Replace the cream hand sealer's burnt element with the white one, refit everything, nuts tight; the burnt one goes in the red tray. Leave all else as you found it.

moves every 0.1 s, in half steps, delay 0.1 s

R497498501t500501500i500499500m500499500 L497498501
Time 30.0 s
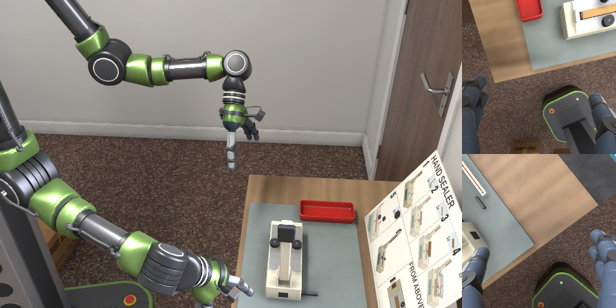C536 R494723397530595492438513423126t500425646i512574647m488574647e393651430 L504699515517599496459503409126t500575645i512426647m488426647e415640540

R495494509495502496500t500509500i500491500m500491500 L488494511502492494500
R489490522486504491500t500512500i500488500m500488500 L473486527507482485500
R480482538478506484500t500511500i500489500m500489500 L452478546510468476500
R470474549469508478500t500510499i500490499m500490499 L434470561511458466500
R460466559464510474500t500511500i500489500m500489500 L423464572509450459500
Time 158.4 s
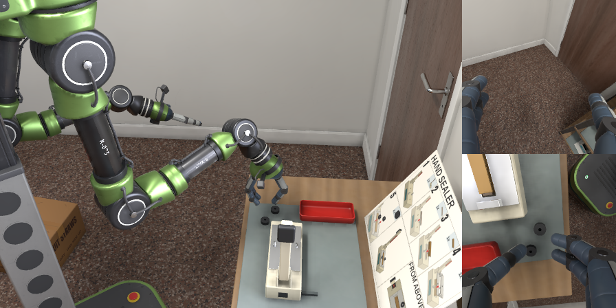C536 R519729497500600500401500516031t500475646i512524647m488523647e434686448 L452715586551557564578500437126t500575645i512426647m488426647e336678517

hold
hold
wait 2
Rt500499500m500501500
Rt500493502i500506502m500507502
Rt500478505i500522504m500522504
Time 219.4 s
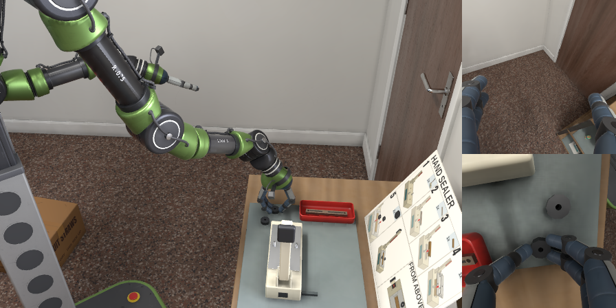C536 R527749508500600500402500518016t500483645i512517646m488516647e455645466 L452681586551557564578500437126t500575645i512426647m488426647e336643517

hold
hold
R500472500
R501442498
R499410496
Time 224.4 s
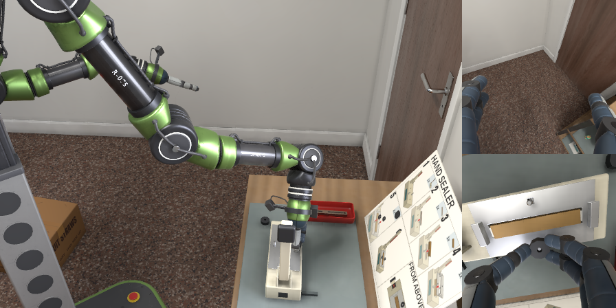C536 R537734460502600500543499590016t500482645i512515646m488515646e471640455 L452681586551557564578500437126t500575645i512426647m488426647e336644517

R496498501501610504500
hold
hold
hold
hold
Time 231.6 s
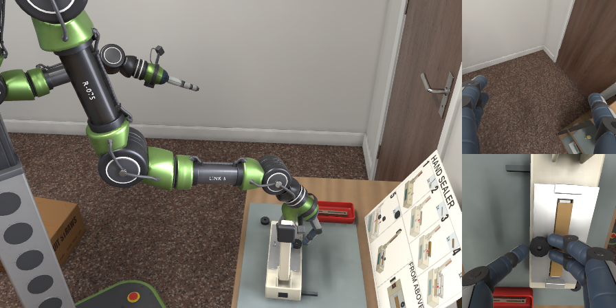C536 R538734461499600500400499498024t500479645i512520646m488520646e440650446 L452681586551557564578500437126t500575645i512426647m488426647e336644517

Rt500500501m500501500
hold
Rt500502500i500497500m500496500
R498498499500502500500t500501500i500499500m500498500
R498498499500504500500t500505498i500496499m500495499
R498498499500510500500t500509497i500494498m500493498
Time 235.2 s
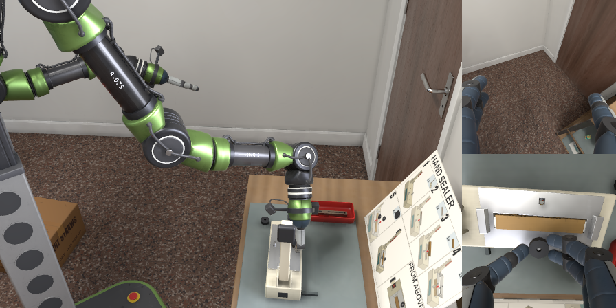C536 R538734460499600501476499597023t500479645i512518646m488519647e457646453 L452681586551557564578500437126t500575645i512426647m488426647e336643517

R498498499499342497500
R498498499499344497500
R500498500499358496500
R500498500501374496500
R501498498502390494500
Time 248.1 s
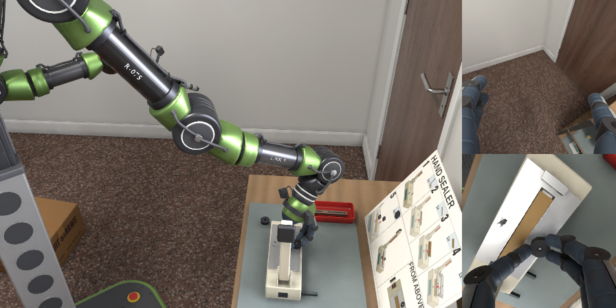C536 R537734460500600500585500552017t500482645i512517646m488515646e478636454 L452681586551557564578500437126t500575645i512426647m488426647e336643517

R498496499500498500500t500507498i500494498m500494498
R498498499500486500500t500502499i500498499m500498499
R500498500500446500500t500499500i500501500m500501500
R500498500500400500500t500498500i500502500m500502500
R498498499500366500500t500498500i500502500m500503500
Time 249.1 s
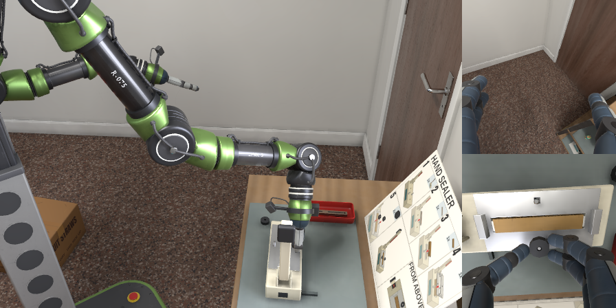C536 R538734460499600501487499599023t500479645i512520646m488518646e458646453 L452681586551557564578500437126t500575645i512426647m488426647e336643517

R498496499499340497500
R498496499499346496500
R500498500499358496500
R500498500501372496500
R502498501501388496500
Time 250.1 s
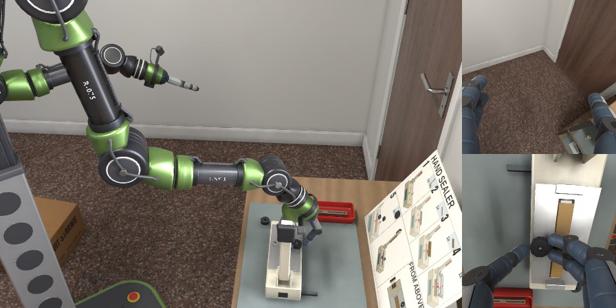C536 R538734461500600499400500497023t500479645i512520646m488519646e440651446 L452681586551557564578500437126t500575645i512426647m488426647e336644517

hold
Rm500501500
Rt500502501i500497500m500497500
R498500499500502500500t500503501i500495500m500496500
R498500499500504500500t500504500m500496500
R498498499500508500500t500502499i500498499m500498499
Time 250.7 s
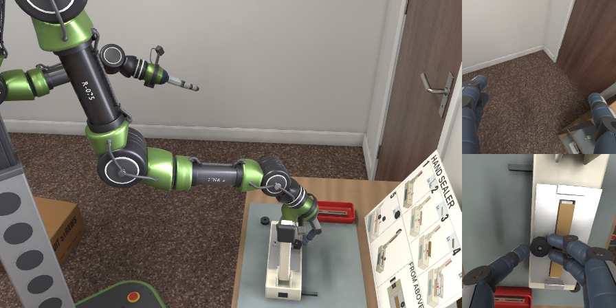C536 R538734460500600500400500497020t500481646i512518647m488518647e440651446 L452681586551557564578500437126t500575645i512426647m488426647e336644517

R498498499500516500500t500506497i500497498m500496498
R498500499500542500500t500509496i500494497m500493497
R498498499500572500500i500494498
R496498499500598500500
R496498499500622500500t500507498i500496499m500495499
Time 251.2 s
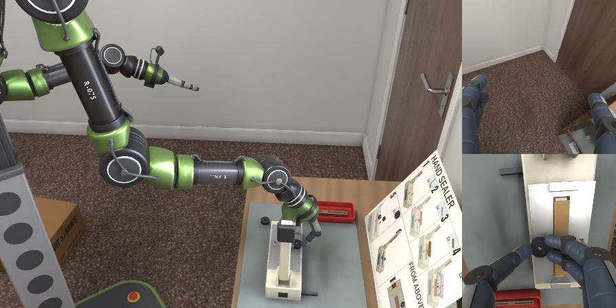C536 R538734460499600500402499521017t500482644i512516645m488516645e442650447 L452681586551557564578500437126t500575645i512426647m488426647e336644517

R496498499498640499500t500509497i500495499
R496498499498652499500t500510497m500495499
R498498499496658499500t500511496m500494498
R496498499496660499500i500495498
R496498499496660501500
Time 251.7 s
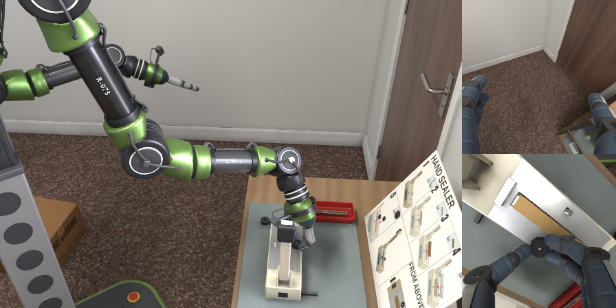C536 R538734460500600501460499592016t500482644i512516646m488516646e456647452 L452681586551557564578500437126t500575645i512426647m488426647e336643517

R496496499497660501500
R496496499499660502500
R497496501499658502500
R497496501499648504500
R498496499501606504500
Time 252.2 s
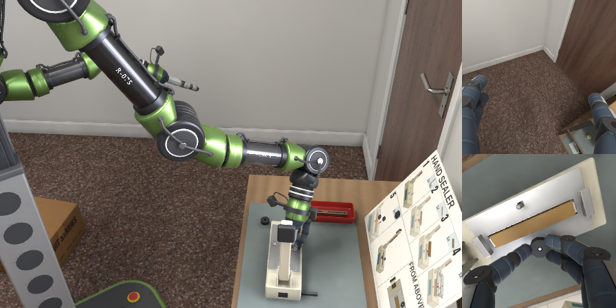C536 R537734460502600500561499579016t500482644i512516645m488516646e474638455 L452681586551557564578500437126t500575645i512426647m488426647e336643517

R498496499501562504500
hold
hold
Rt500508498i500495499m500495499
Rt500506498i500496499m500496499
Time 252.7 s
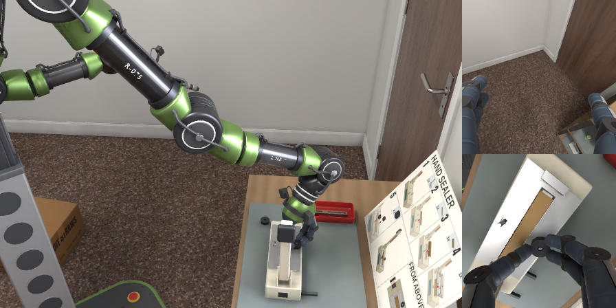C536 R537734460500600499586501552016t500483644i512516646m488516646e479636454 L452681586551557564578500437126t500575645i512426647m488426647e336643517

Rt500504499i500497499m500497499
R498498499501496498500t500501499i500499499m500499499
R498498499501482498500t500499500i500501500m500501500
R498498499501440498500t500498500i500502500m500502500
R500498500500396500500
R498498499500364500500
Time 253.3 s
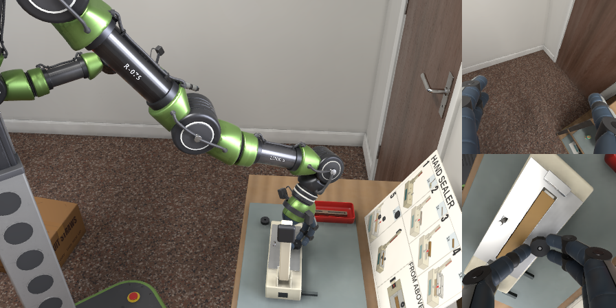C536 R537734460500600500576500565021t500480645i512518646m488518646e475638455 L452681586551557564578500437126t500575645i512426647m488426647e336643517

R498498499498348499500
R498498499498342499500t500501499
R496498499498340499500
R498498499498338499500t500501499
R498498499499340497500
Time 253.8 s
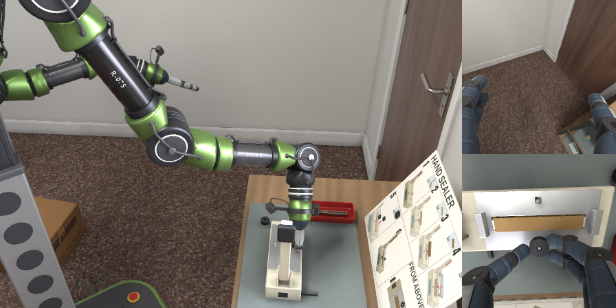C536 R538734460499600501485499599022t500479644i512519646m488519646e457646453 L452681586551557564578500437126t500575645i512426647m488426647e336643517

R498498499499342497500t500502500
R498498499499346496500
R500496500499360496500
R500498500499374496500
R500498500501390496500
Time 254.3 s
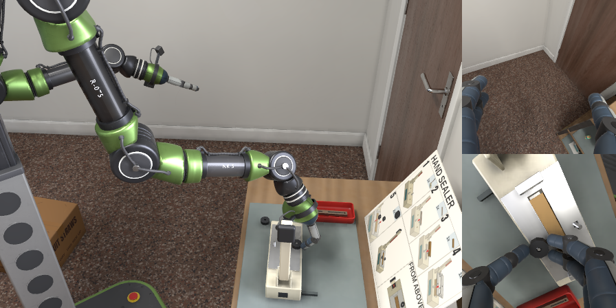C536 R537734460498600500407498538022t500479645i512519646m488519646e442650447 L452681586551557564578500437126t500575645i512426647m488426647e336644517

R501498498501424496500
R501498498501456496500t500502499
hold
R498498499
hold
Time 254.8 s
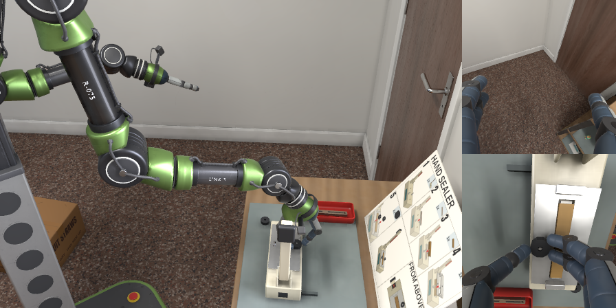C536 R538734460500600499400500497021t500481644i512519646m488519646e440651446 L452681586551557564578500437126t500575645i512426647m488426647e336644517

hold
R498498499500502500500t500497502i500497501m500501501
R498498499500504500500t500500501i500499500m500499500
R498498499500510500500t500504499i500496499m500495499
R498498499501518498500t500511496i500492497m500490497
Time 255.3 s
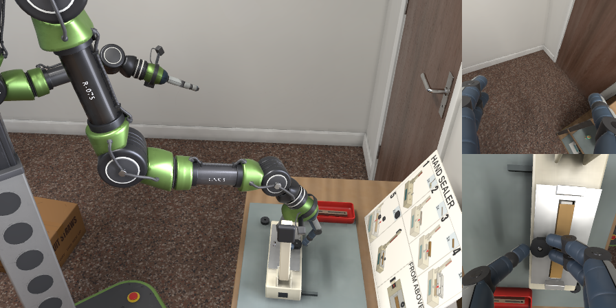C536 R538734460500600500400500498020t500480645i512517646m488519646e440650446 L452681586551557564578500437126t500575645i512426647m488426647e336644517

R498498499500546500500
R498498499500574500500t500509497i500493498
R498498499500600500500m500492497
R498498499501624498500t500509497
R498498499499642497500m500493498
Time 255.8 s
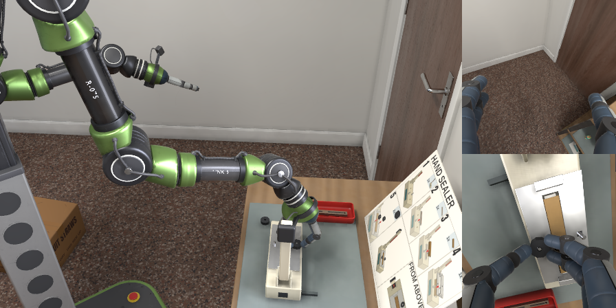C536 R538734460499600501411499545016t500482644i512515646m488516646e443650448 L452681586551557564578500437126t500575645i512426647m488426647e336644517

R498498499498654499500
R498498499498658499500
R498498499498658499500
R496498499497658501500
R498498499497660501500
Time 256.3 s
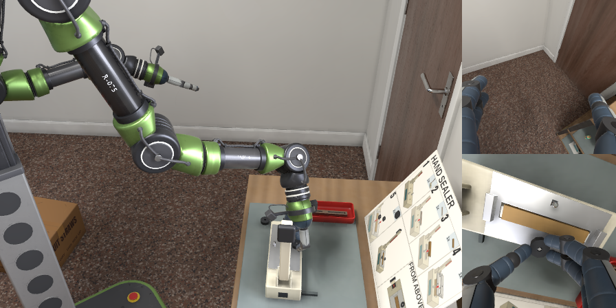C536 R537734460501600501493499600016t500482644i512515646m488516646e460645453 L452681586551557564578500437126t500575645i512426647m488426647e336644517

R498498499499660504500
R498498499499660504500
R496496499499646504500
R496496499499602504500
hold
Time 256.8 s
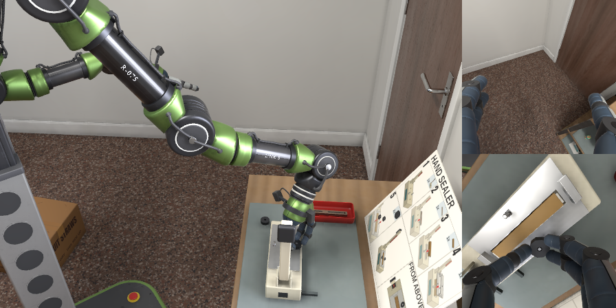C536 R537734460501600499580500560016t500482644i512515646m488516646e477637455 L452681586551557564578500437126t500575645i512426647m488426647e336644517

R498496499501524503500
hold
R498498499
hold
R498498499
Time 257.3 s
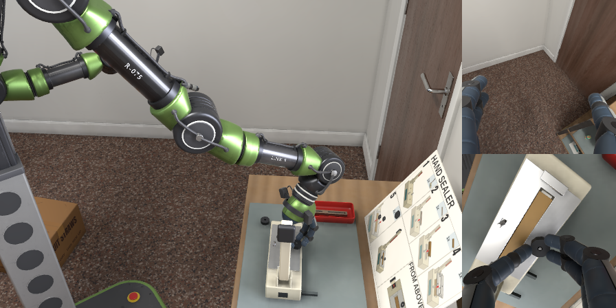C536 R537734460500600500586501551016t500482644i512515646m488516646e479636454 L452681586551557564578500437126t500575645i512426647m488426647e336643517

R498498499500498500500t500506498i500496498m500495498
R498498499500496500500t500501500i500499500m500499500
R498498499500478500500t500499500i500501500m500501500
R498498499501436498500t500498500i500502500m500502500
R498498499501392498500
R498500499500360500500
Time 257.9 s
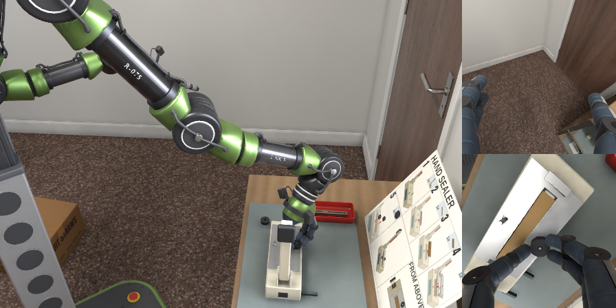C536 R537734460500600500575500566021t500480644i512517646m488518646e475638455 L452681586551557564578500437126t500575645i512426647m488426647e336643517

R498498499500346500500
R498498499498342499500
R499498497498340499500
R498498499496340499500
R498496499499340497500
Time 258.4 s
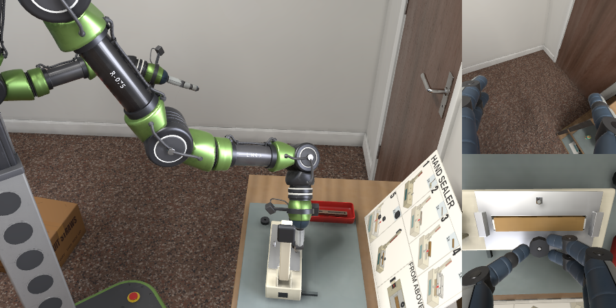C536 R538734460499600501483499598022t500479644i512518646m488519646e457646453 L452681586551557564578500437126t500575645i512426647m488426647e336643517

R498498499499342497500
R498496499499348496500
R500498500499362496500
R500498500501376496500
R501498498501394496500
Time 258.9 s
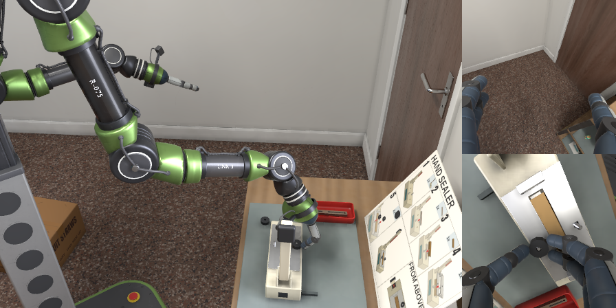C536 R537734460498600500407498536022t500479644i512518646m488519646e442650447 L452681586551557564578500437126t500575645i512426647m488426647e336644517

R501496498501426496500t500502499
hold
R500498500
R498498499501494498500
hold
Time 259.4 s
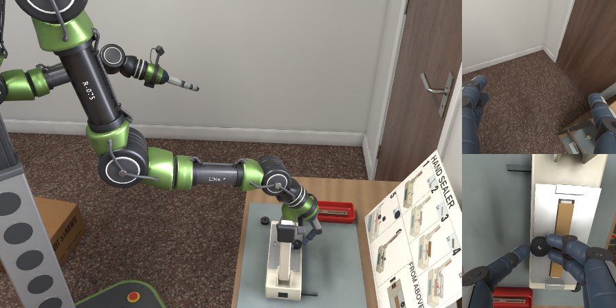C536 R538734461500600500400500497021t500480644i512518646m488519646e440651446 L452681586551557564578500437126t500575645i512426647m488426647e336644517

hold
hold
R498500499500502500500t500497502i500497501m500497501
R498500499500504500500t500501501i500498500m500498500
R498500499500510500500t500505498i500495498m500495498
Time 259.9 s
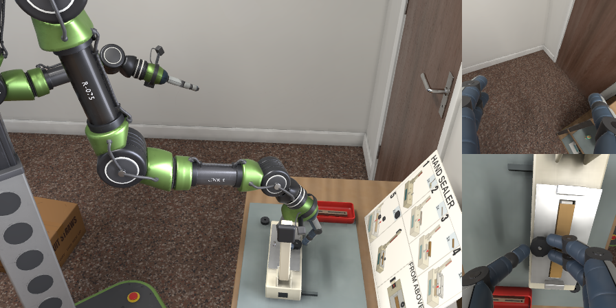C536 R538734460500600500400500497022t500479645i512517647m488518647e440651446 L452681586551557564578500437126t500575645i512426647m488426647e336644517

R498498499500518500500t500510497i500493497m500493497
R498498499500546500500m500493497
R498498499500574500500t500509498i500493498m500492498
R498498499500600500500t500509497
R498498499500624500500
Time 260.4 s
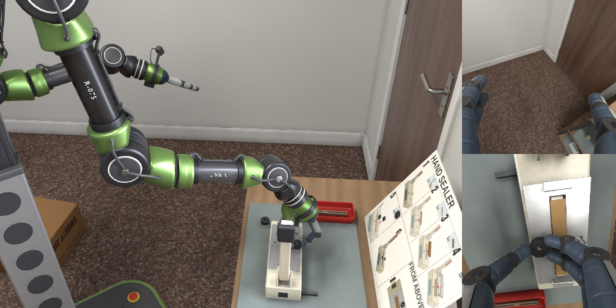C536 R538734460499600500404499530018t500481644i512515645m488516646e442650447 L452681586551557564578500437126t500575645i512426647m488426647e336644517

R498498499498642499500
R499498497498654499500m500492497
R499498497496658499500
R499498497496660499500
R498498499496660501500
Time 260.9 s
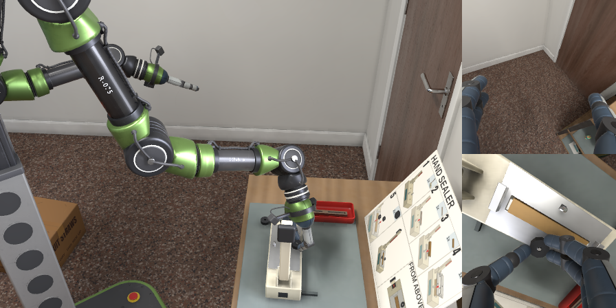C536 R537734460500600501473499596017t500481644i512515646m488516646e456647452 L452681586551557564578500437126t500575645i512426647m488426647e336644517

R498498499497660501500
R498496499499658502500
R496496499499658502500
R496496499499644504500
R496496499501604504500
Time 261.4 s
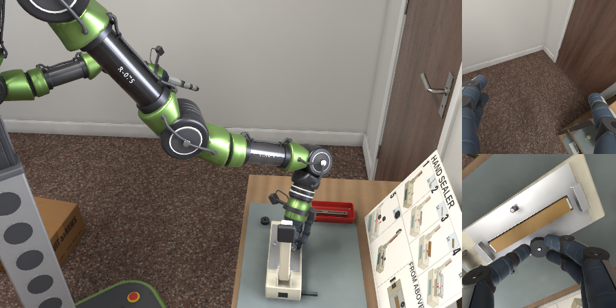C536 R537734460502600500570499571017t500481644i512515646m488516646e475638455 L452681586551557564578500437126t500575645i512426647m488426647e336644517

hold
hold
hold
Rt500507498i500496499m500494498
Rt500506498
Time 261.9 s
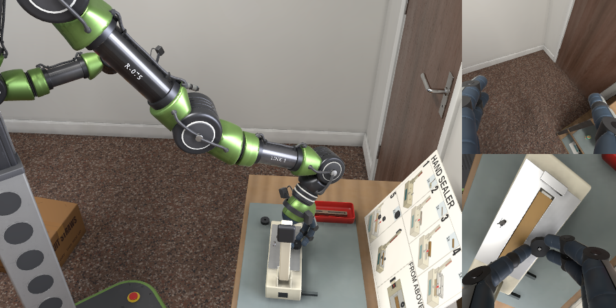C536 R537734460500600500586500552018t500482644i512516646m488517646e479636454 L452681586551557564578500437126t500575645i512426647m488426647e336643517

R498498499500500500500t500504499i500497499m500495499
R498498499500496500500t500501500i500499500m500498500
R498498499500478500500t500499500i500501500m500501500
R499498497501436498500t500498500i500501500
R499500497501392498500m500501499
R498500499500362500500
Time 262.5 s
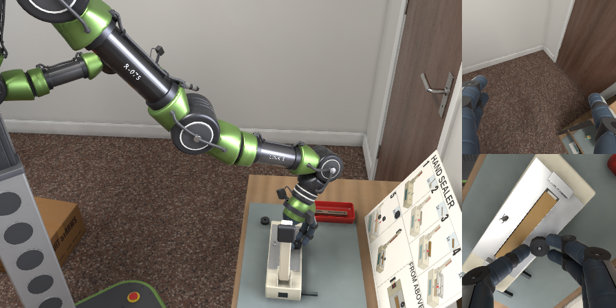C536 R538734460500600501569499572022t500479644i512518647m488518646e475638455 L452681586551557564578500437126t500575645i512426647m488426647e336643517

R498498499498346499500
R498496499498342499500i500499499
R498496499498340499500
R498496499498338499500
R498498499497338497500t500501500
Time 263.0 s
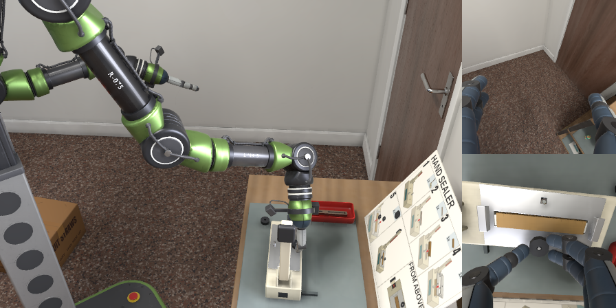C536 R538734460499600501472498596022t500479644i512518646m488519646e457646453 L452681586551557564578500437126t500575645i512426647m488426647e336643517

R499498497499340497500
R499498497499348496500
R500496500499362496500
R500498500502376494500t500501499
R502496501502392494500
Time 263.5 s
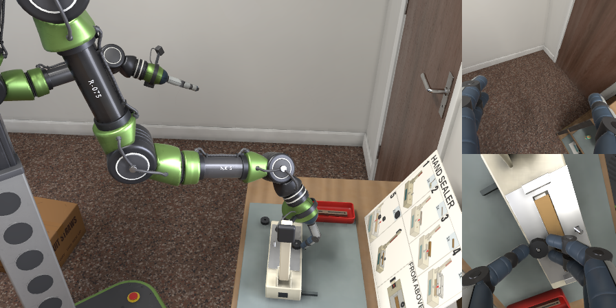C536 R537734460498600499407498536022t500479645i512517646m488519646e444650448 L452681586551557564578500437126t500575645i512426647m488426647e336643517

R503498499502426494500t500502499
hold
hold
hold
R498498499500498500500
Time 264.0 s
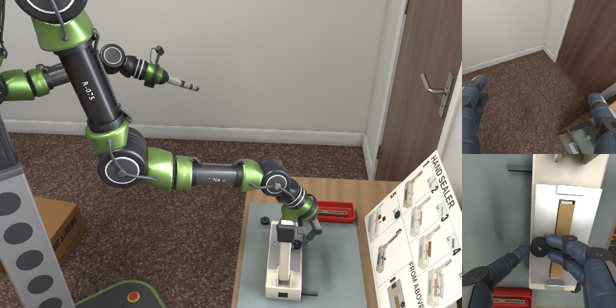C536 R538734460500600500400500497021t500480644i512518646m488519646e440651446 L452681586551557564578500437126t500575645i512426647m488426647e336644517

Ri500499500
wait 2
R498498499500502500500t500502502i500501501m500497501
R498498499500504500500t500501502
R498498499500510500500t500498501i500499500m500501500
R498500499500518500500t500502498i500496498m500498498
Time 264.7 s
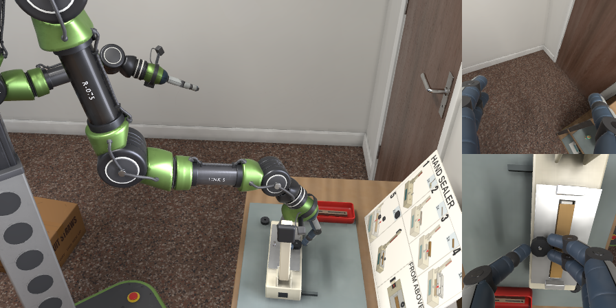C536 R538734460500600500400500498021t500480646i512519647m488518647e440651446 L452681586551557564578500437126t500575645i512426647m488426647e336644517

R498500499500546500500t500504498i500495498m500497498
R498500499500574500500t500502499i500497499m500498499
R498498499500600500500t500504499i500496499m500496499
R499498497500624500500t500505498
R499498497499642497500t500507498i500496499m500495499
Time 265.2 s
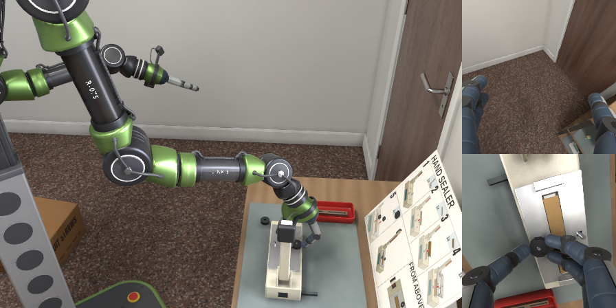C536 R538734460499600501411498545019t500480644i512516645m488516645e444650448 L452681586551557564578500437126t500575645i512426647m488426647e336644517

R499498497499652497500t500508497i500496499m500495499
R499498497496658499500t500509497i500495499m500494498
R498498499498658499500t500510497i500494499m500493498
R498498499497660501500t500509497
R498498499497660501500i500494498
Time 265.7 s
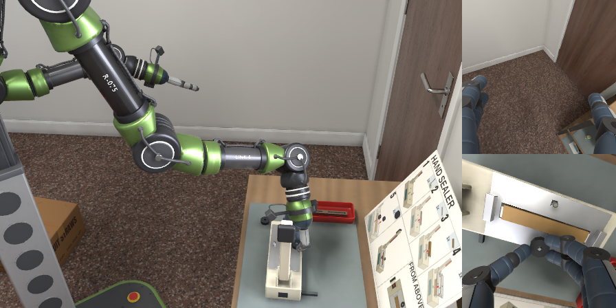C536 R537734460501600501494499600017t500481644i512515646m488516646e460645453 L452681586551557564578500437126t500575645i512426647m488426647e336643517

R498498499499660502500
R498498499499658502500
R496496499499644502500
R496496499499602502500
hold
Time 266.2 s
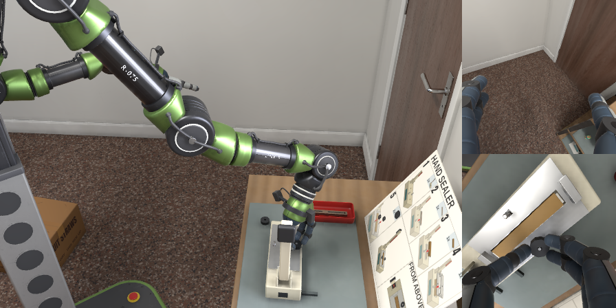C536 R537734460501600499580500560017t500482644i512516646m488516646e477637455 L452681586551557564578500437126t500575645i512426647m488426647e336643517

R498498499501524503500
hold
hold
hold
Rt500507498i500493498m500491497
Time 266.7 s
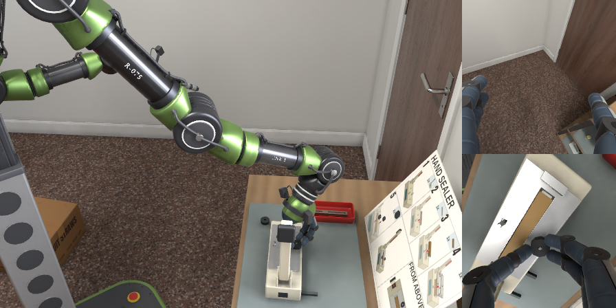C536 R537734460500600499586501551016t500483643i512516646m488517646e479636454 L452681586551557564578500437126t500575645i512426647m488426647e336643517

Rt500504499i500495499m500494498
R498498499503496499500t500501500i500499500m500499500
R498500499503478499500t500499500i500501500m500501500
R499500497503436499500t500499500i500502500m500502500
R501500498500392500500
R500500500500360500500
R498498499498346499500i500499499
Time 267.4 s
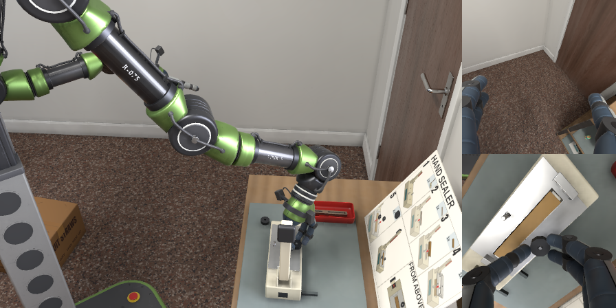C536 R538734460500600501563499578021t500481644i512519647m488519646e472639455 L452681586551557564578500437126t500575645i512426647m488426647e336643517

R498498499498340499500
R498496499498340499500
R498496499498340499500t500500499
R498498499499340497500
R498498499499342497500
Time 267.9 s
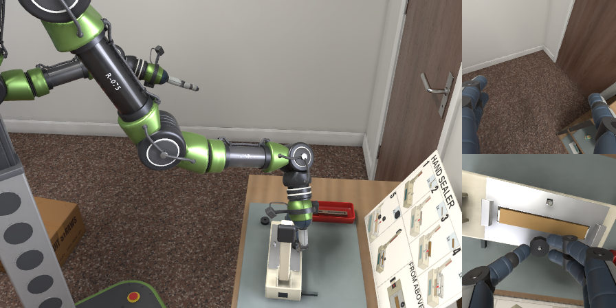C536 R538734460499600501462499592021t500480644i512518646m488519646e453648451 L452681586551557564578500437126t500575645i512426647m488426647e336643517

R500498500499348496500t500501500
R500498500499362496500
R500498500501376496500
R502496501501394496500
R503496499501426496500t500502499
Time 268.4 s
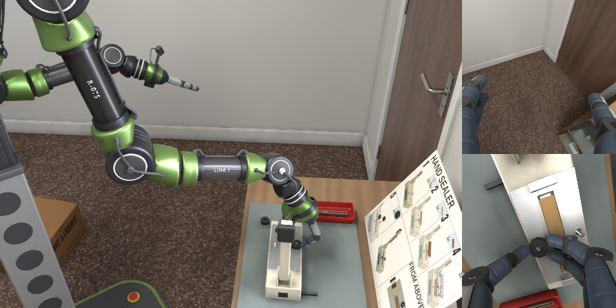C536 R537734460498600499402498521022t500479644i512518646m488519646e441650446 L452681586551557564578500437126t500575645i512426647m488426647e336644517

hold
Rt500502499
Rt500501500
Rt500500501
hold
